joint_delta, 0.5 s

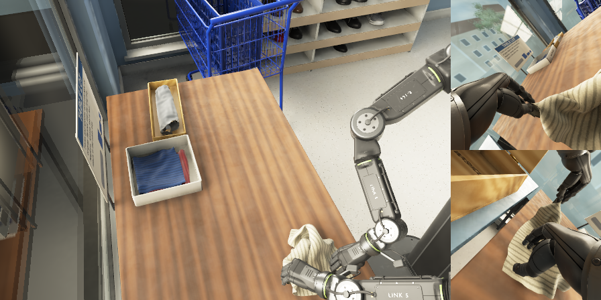R joints 64 -1 -113 77 25 -68 105, 474 96 842, 2 0 -100, 100 3 2, 40, tips 13 13 104, 18 65 106, 3 65 105, -11 66 102, -23 68 91. L joints 76 26 -119 58 34 17 54, 658 90 927, 28 -32 -90, -58 69 -43, 0, tips 11 -32 105, 20 -40 105, 2 -40 106, -11 -38 102, -24 -40 92. Torso joints 842. Base. Camera 902 475 1906, -14 -66 -74, -97 24 -3

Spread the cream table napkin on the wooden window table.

R449498524448449544451499t500500500i500500500m500500500r500500500l500499500 L501500500500500500500500t503480492i497509496m502508496r500500500l500500500 B500500500
